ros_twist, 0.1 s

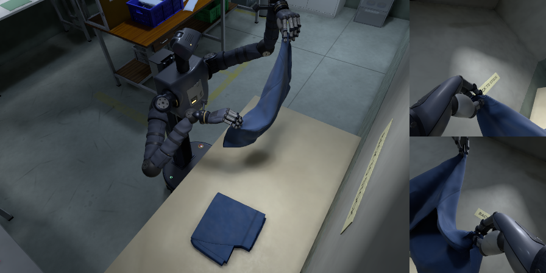R 499 -140 1231, 80 31 -50, 47 18 86, 0, tips 17 47 120, 21 61 125, 3 60 125, -12 54 122, -27 57 109. L 545 134 1521, 51 -49 -71, -51 49 -71, 0, tips 20 -46 122, 26 -58 127, 4 -49 123, -13 -47 122, -27 -49 109. Base. Camera 931 -851 2147, -43 47 -77, 79 61 -7

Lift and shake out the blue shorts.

right_twist: {linear: {x: 0.004, y: 0.002, z: -0.022}, angular: {x: -0.06, y: 0.20, z: -0.08}}
right_gripper: {position: 0.000}
right_thumb: {thumb_x: -0.015, thumb_y: -0.140, thumb_z: 0.055}
right_index: {index_x: 0.005, index_y: 0.081, index_z: 0.026}
right_middle: {middle_x: 0.000, middle_y: 0.045, middle_z: 0.011}
right_ring: {ring_x: 0.000, ring_y: 0.040, ring_z: 0.000}
right_little: {little_x: 0.000, little_y: 0.030, little_z: 0.000}
left_twist: {linear: {x: 0.000, y: 0.000, z: 0.000}, angular: {x: 0.00, y: 0.00, z: 0.00}}
left_gripper: {position: 0.000}
left_thumb: {thumb_x: 0.000, thumb_y: 0.000, thumb_z: 0.000}
left_index: {index_x: 0.000, index_y: 0.000, index_z: 0.000}
left_middle: {middle_x: 0.000, middle_y: 0.000, middle_z: 0.000}
left_ring: {ring_x: 0.000, ring_y: 0.000, ring_z: 0.000}
left_little: {little_x: 0.000, little_y: 0.000, little_z: 0.000}
cmd_vel: {linear: {x: 0.000, y: 0.000}, angular: {z: 0.00}}
